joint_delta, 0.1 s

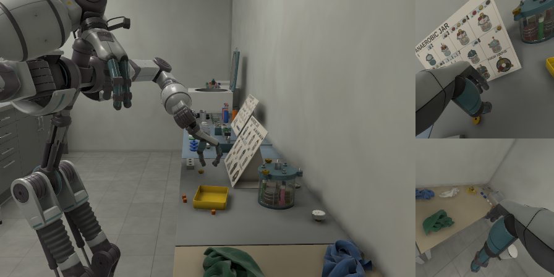R joints 126 81 -72 139 80 -115 90, 460 -386 1298, -1 1 -100, 75 -66 -1, 119, tips 21 -14 152, 30 130 154, 6 130 155. L joints 58 91 -74 137 22 -67 101, 453 440 881, 1 0 -100, -85 -53 0, 35, tips 21 -31 153, 34 -86 155, 9 -86 155. Torso joints 505. Base. Camera 953 -1176 1417, -29 93 -24, 95 30 1

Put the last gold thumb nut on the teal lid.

R500499500500499500500500t500500500i500500500m500500500 L464547468499444553553501t500500500i500500500m500500500 B500500500
